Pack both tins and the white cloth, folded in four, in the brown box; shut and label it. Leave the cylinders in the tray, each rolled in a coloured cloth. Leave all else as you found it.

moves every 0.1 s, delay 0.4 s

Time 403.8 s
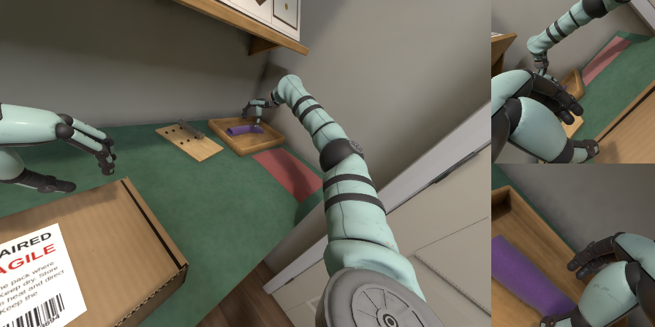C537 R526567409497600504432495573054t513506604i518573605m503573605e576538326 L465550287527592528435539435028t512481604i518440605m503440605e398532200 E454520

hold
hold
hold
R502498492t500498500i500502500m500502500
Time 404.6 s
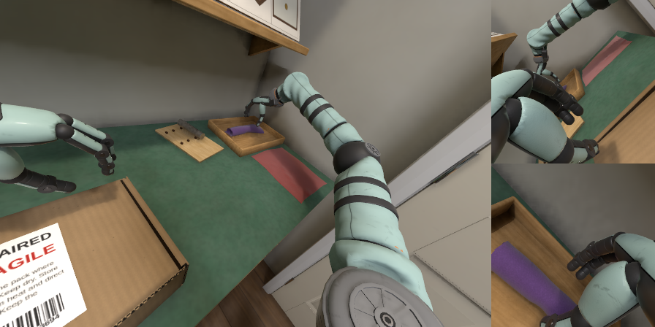C537 R527564405495600505432493573055t513506604i518573605m503573605e581537324 L465550287527592528435539435028t512481604i518440605m503440605e398532200 E454520

R509498473499500499500t500498500i500502500m500502500
R508498474498500499500t500493500i500506500m500506500
R508498476t500498500i500502500m500502500
R507498481t500495500i500505500m500505500
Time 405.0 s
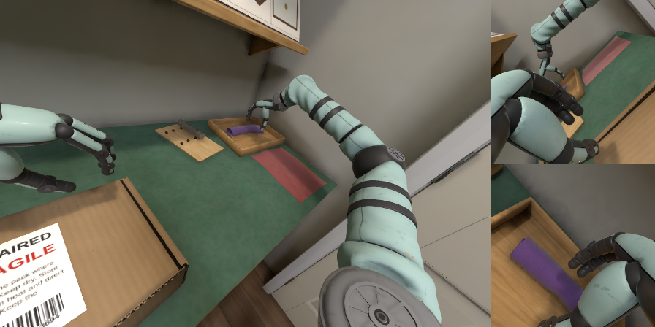C537 R531564395496600505432494573062t513502604i518577605m503577605e591533317 L464550287527592528435539435028t512481604i518440605m503440605e398532200 E454520

R504498487499500499500
R502498493
hold
hold
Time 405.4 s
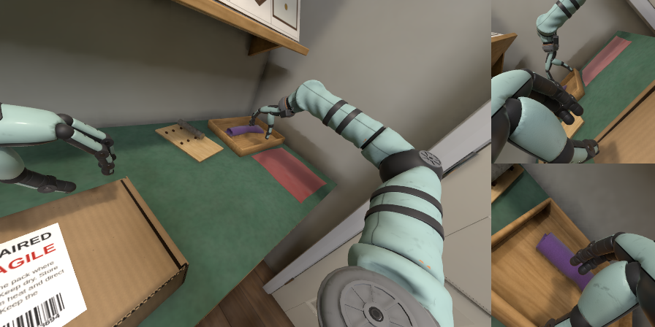C537 R534564386497600504432495573073t513497604i518582605m503582605e599528311 L464550287527592528435539435028t512481604i518440605m503440605e398532200 E454520

hold
hold
hold
R500499499 L500499499
L500500499
